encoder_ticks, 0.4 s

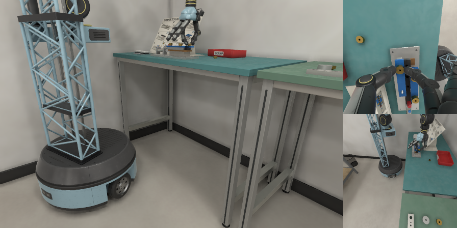R joints 36 32 -30 108 23 45 130, 380 -537 947, 0 0 -100, -88 47 -1, 18, tips 0 -21 176, 30 126 156, 0 20 179, -30 126 155. Torso joints 480. Base. Camera -734 -1065 951, 81 47 -35, 50 -86 1
2455,2417,1704,3282,2307,2558,3522,18,0,-21,176,30,126,156,0,20,179,-30,126,155,480,0,0,2048

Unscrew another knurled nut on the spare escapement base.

2529,2398,1802,3283,2233,2543,3175,4,0,-12,173,30,126,155,0,7,174,-30,126,155,480,0,0,2048
